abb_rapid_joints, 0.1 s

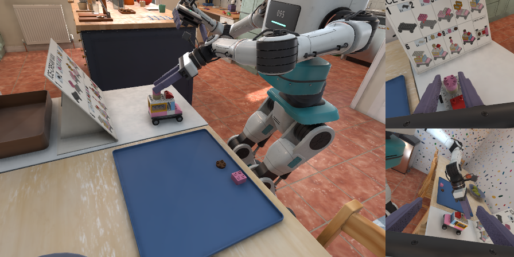R joints 29 53 -4 98 -54 90 -82, 427 -212 1033, 2 95 -31, 91 11 40, 128. L joints 85 22 -100 104 -152 73 90, 603 23 885, 80 -10 -60, -12 -99 0, 40. Torso joints 300. Camera 642 804 1233, -19 -80 -57, -98 20 5
T_ROB_R: MoveAbsJ [29.0,53.0,-3.6,98.5,-53.8,89.6,-82.2], vmax, fine, tool0;
T_ROB_R: g_MoveTo 128.0;
T_ROB_L: MoveAbsJ [85.2,22.0,-100.2,104.2,-152.1,72.9,90.4], vmax, fine, tool0;
T_ROB_L: g_MoveTo 40.4;
Set_torso [299.7];

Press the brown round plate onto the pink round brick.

T_ROB_R: MoveAbsJ [29.0,53.0,-3.6,98.5,-53.8,89.6,-82.1], vmax, fine, tool0;
T_ROB_L: MoveAbsJ [87.6,23.9,-98.0,106.8,-148.1,74.7,88.4], vmax, fine, tool0;
